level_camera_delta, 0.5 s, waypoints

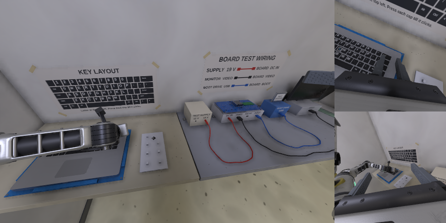R 220 54 135, -87 7 49, 50 11 86, 110. L -233 373 368, -26 67 70, 94 0 35, 30. Base. Camera 436, 0 57 82, 100 0 0

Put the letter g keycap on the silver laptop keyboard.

R500500500 L655513511505449503500 B500500500
